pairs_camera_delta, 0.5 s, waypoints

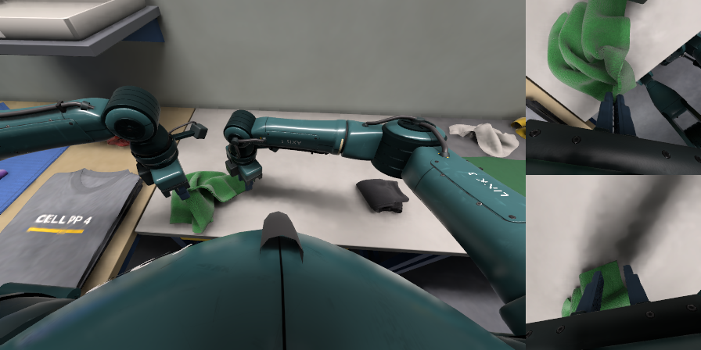R -54 21 569, -4 57 82, 55 70 -46, 31. L -184 41 436, 0 61 79, 52 67 -53, 4. Base. Head 4 52. Camera 1299, 0 -62 -79

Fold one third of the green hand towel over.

R: position x=+1 y=+7 z=+16 | L: rotation rx=+0.0 ry=+0.0 rz=+0.1 grip=-1 | head pan=-0.1 tilt=+0.0
